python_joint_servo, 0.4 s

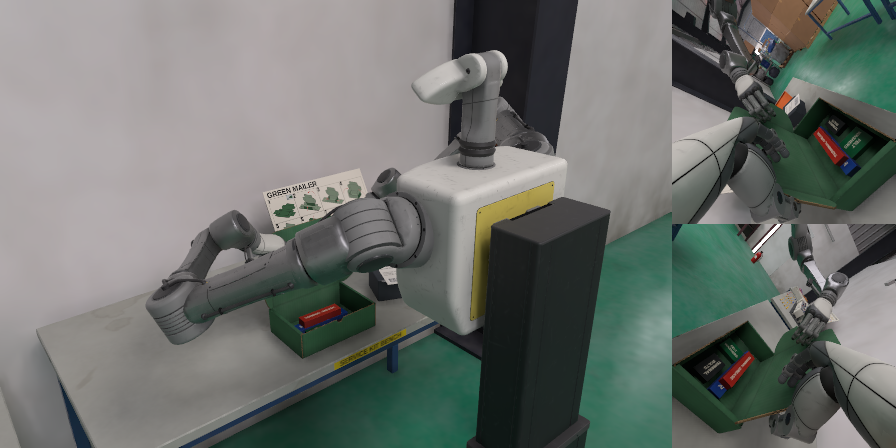R joints 82 62 -113 104 -9 8 61, 614 -120 1003, 34 12 -93, 0 99 13, 45, tips 14 23 133, 25 82 135, 6 87 134, -11 87 131. L joints 44 50 -46 91 -85 51 110, 619 119 1004, 34 -14 -93, 6 99 -13, 57, tips 13 -14 134, 25 -85 135, 6 -89 135, -10 -88 131. Torso joints 832. Base. Camera -603 810 1726, 74 -55 -39, -61 -80 -3
right.servo_j([1.426, 1.074, -1.976, 1.811, -0.155, 0.135, 1.063])
right.gripper.move(0.045)
right.move_thumb(0.014, 0.023, 0.133)
right.move_index(0.025, 0.082, 0.135)
right.move_middle(0.006, 0.087, 0.134)
right.move_ring(-0.011, 0.087, 0.131)
left.servo_j([0.759, 0.879, -0.803, 1.581, -1.476, 0.893, 1.919])
left.gripper.move(0.057)
left.move_thumb(0.013, -0.014, 0.134)
left.move_index(0.025, -0.085, 0.135)
left.move_middle(0.006, -0.089, 0.135)
left.move_ring(-0.010, -0.088, 0.131)
torso.move(0.832)
base.move(0.000, 0.000, 0.000)

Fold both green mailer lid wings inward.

right.servo_j([1.350, 1.096, -1.900, 1.901, -0.144, -0.029, 1.093])
right.gripper.move(0.026)
right.move_thumb(0.015, 0.035, 0.131)
right.move_index(0.025, 0.074, 0.134)
right.move_middle(0.006, 0.078, 0.134)
right.move_ring(-0.011, 0.077, 0.131)
left.servo_j([0.725, 0.901, -0.802, 1.664, -1.565, 0.785, 2.107])
left.gripper.move(0.025)
left.move_thumb(0.015, -0.036, 0.131)
left.move_index(0.024, -0.073, 0.134)
left.move_middle(0.006, -0.079, 0.135)
left.move_ring(-0.011, -0.079, 0.131)
